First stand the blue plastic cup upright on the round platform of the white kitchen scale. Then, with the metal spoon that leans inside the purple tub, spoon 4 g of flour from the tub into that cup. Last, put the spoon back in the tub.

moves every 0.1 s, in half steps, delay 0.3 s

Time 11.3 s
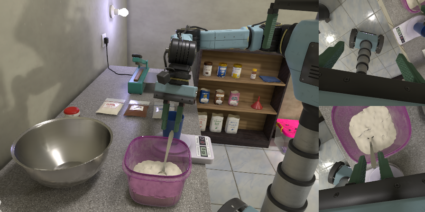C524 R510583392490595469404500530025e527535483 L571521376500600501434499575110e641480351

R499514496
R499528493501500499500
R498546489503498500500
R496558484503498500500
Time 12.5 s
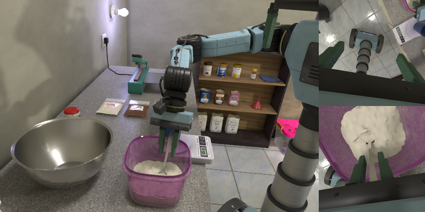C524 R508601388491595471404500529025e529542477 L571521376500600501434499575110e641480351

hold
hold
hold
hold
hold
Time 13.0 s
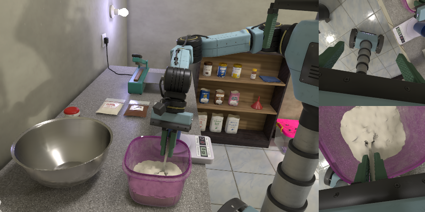C524 R508601388491595471404500529010e529542477 L571521376500600501434499575110e641480351

hold
hold
hold
hold
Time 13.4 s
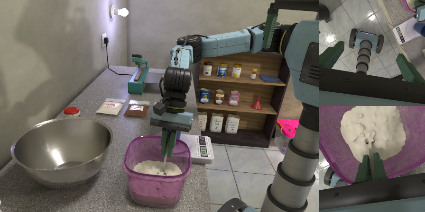C524 R508601388491595471404500529009e529542477 L571521376500600501434499575110e641480351

hold
hold
hold
hold
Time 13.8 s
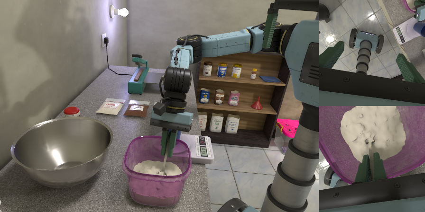C524 R508601388491595471404500529009e529542477 L571521376500600501434499575110e641480351

hold
hold
hold
hold
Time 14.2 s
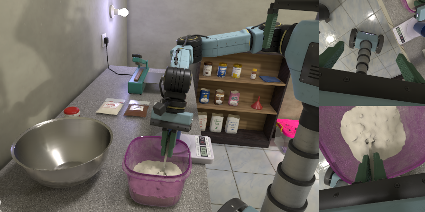C524 R508601388491595471404500529009e529542477 L571521376500600501434499575110e641480351

hold
R501492504501500499500
R503482509
R504476510504500499500
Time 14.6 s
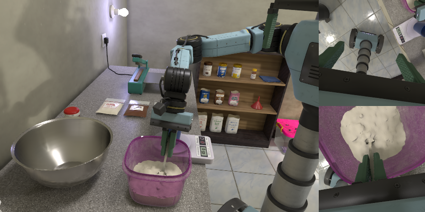C524 R508601388491595471404500529009e529542477 L571521377500600501434499575110e641480351

R504474510507500499500
R503470509507498499500
R503470509507498499500
R501472510509500497500
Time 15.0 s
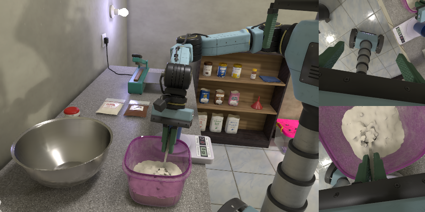C524 R509597390492596474404500529009e528540477 L571521377500600501434499575110e641480351

R503472509509500497500
R503472506510500499500
R501474504511496500500
R501480499515490505500
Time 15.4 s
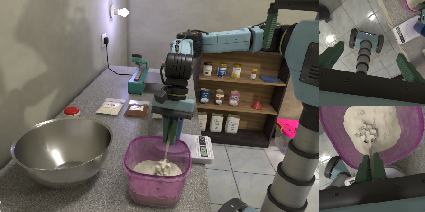C524 R510591392494598479404500528009e528536476 L571521377500600501434499575110e641480351

R499486493518486510500
R500492489521482516500
R502494487522480518500
R502492487522480518500
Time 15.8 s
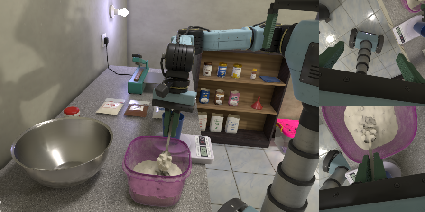C524 R510586392492599491403494522009e529532470 L571521377500600501434499575110e641480351

R502492487522480518500
R502494487524478516500
R505496487524478516500e518482455 Le499500501
R505496487522480518500
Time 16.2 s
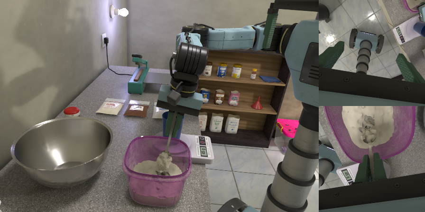C524 R510584389479598506402479504009e532529460 L571521377500600501434499575110e641480351

R506498489521480516500
R506498489522478515500
R506500489524478516500
R507500490522478518500
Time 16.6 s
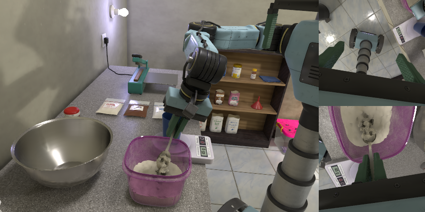C524 R511583387467593517406469486009e536526451 L571521376500600501434499575110e641480351

R509500489522478518500
R509502492521480516500
R507502493521480516500
R507502493522480515500
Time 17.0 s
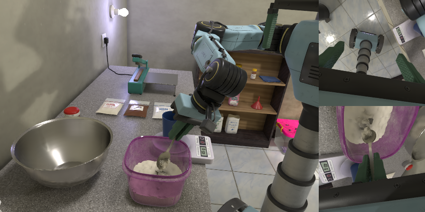C524 R512583385453584526414462465009e540526443 L571521376500600501434499575110e641480351

R507502493519482512500
R504502496512488510500
R503502497507494507500
R501502499504496502500
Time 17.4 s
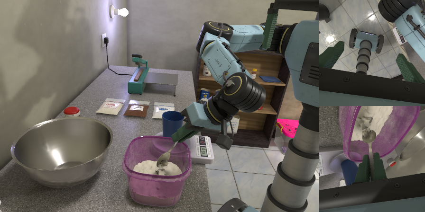C524 R514583382438572531427461444009e544526438 L571521376500600501434499575110e641480351

hold
R500500500500500500500
hold
hold
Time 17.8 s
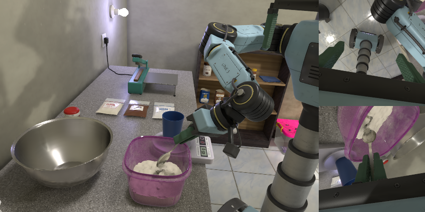C524 R515584382435569531430461440009e545526437 L571521376500600501434499575110e641480351

hold
hold
hold
R499500501496502498500
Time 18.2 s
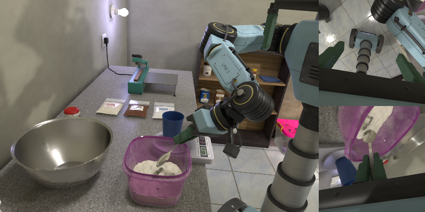C524 R515584382435569531430461440009e545526437 L571521376500600501434499575110e641480351

R494498503493506496500
R487498504486512491500
R483498505479516487500
R481498506476518484500e479492530
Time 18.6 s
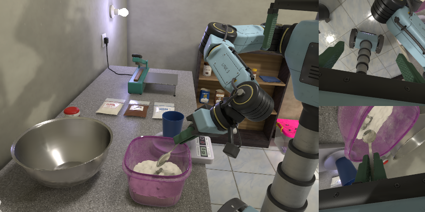C524 R514584382436571531428461443009e544526438 L571521376500600501434499575110e641480351

R481498506475520482500
R480498505474520484500
R480500508474520484500
R481500509474520484500
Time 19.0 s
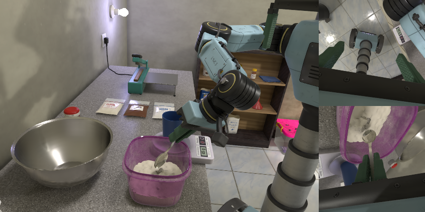C524 R510583384449582525417461460009e540525443 L571521377500600501434499575110e641480351

R481502509474520484500
R481504509474520484500
R483504508474520484500
R484506509475520482500
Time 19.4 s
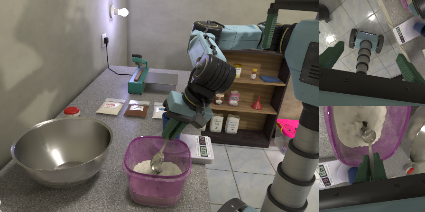C524 R506583385461591516409465479009e535527452 L571521377500600501434499575110e641480351

R486506511475520482500
R486506511474520484500
R487508509474520484500e486512546
R487510509472520482500e486510543
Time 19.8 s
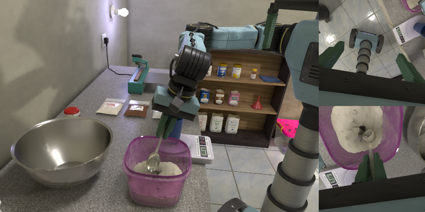C524 R502585388476597500403476502009e531530461 L571521376500600501434499575110e641480351

R488510508474520484500e489514544
R488510508478518485500e493522539
R491512505482514487500e496520531
R493518496488510493500
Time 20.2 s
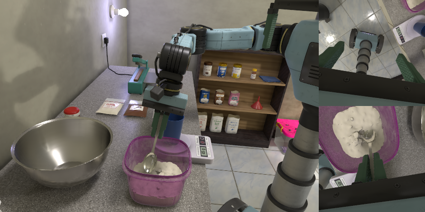C524 R500587390487598482403491521009e529533471 L571521376500600501434499575110e641480351

R495524483494504497500
R494530479
R494528479
R495528480
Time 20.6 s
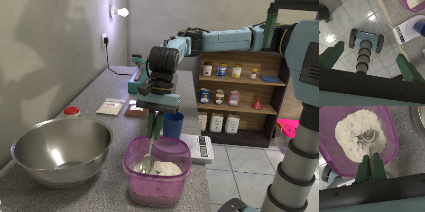C524 R498591389492596474404500529009e529537473 L571521377500600501434499575110e641480351

R495528480
R494526481
R495522486
R497514491
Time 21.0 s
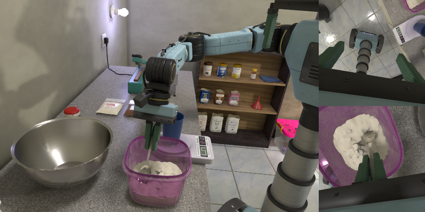C524 R497597384492596474404500529009e530540467 L571521377500600501434499575110e641480351

R499504499
R501492504
R503484509
R502480511
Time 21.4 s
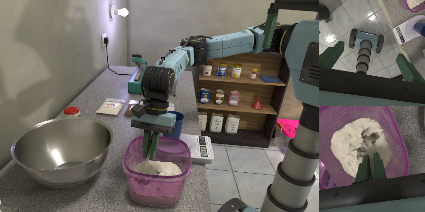C524 R496600382492596474404499529009e531541465 L571521376500600501434499575110e641480351

R504476513499500499500
R505474514
R504474516
R504474513
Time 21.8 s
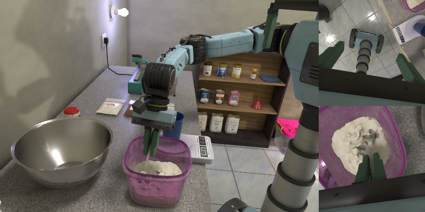C524 R496597384492596474404499529009e530539468 L571521376500600501434499575110e641480351

R504474513
R504474513496500501500
R504474513491500503500e493484539
R502470514483500505500e491488552
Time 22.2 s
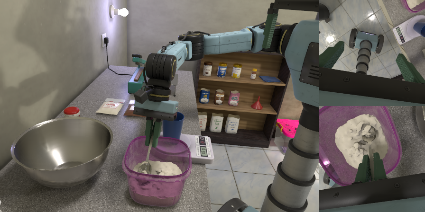C524 R497591387492596473404500529009e529537472 L571521376500600501434499575110e641480351

R502466514476500506500
R505466514471500508500
R504462513467500509500
R505464511469500507500
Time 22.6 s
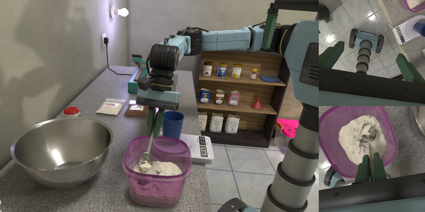C524 R498584391488592462404500529009e527535483 L571521376500600501434499575110e641480351

R504470510474500508500
R503480506483500505500
R500488503489500502500
R500496500
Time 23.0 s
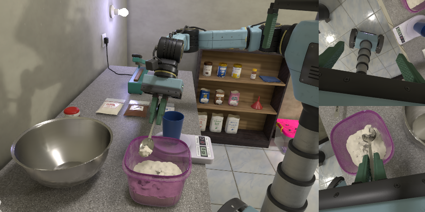C524 R499577393483581444404500529009e528537497 L571521377500600501434499575110e641480351

hold
hold
hold
hold
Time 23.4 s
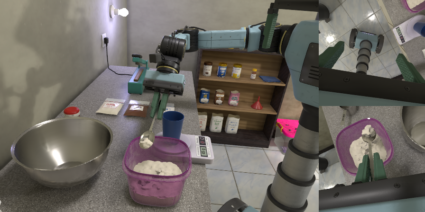C524 R499575394481577438404500529009e528537500 L571521377500600501434499575110e641480351

R503498509499500499500
R508496520500502494500
R516492540500504489500
R524488557501506483500
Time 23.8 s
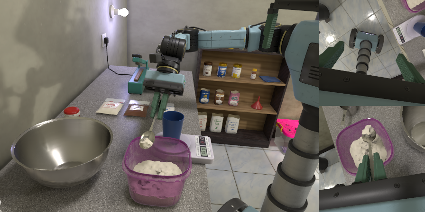C524 R499575394481577438404500529009e528537500 L571521377500600501434499575110e641480351

R529488572502508479500
R533488579502510476500
R534486583504510475500
R534486586504508475500
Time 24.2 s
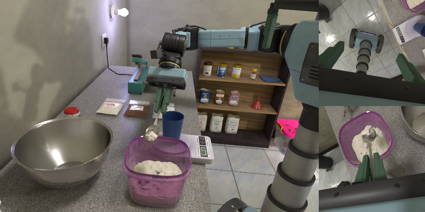C524 R504573404487578439406510533009e530535511 L571521376500600501434499575110e641480351

R533486585504508475500
R533486585504510475500
R533488582502510473500
R530492579502510473500
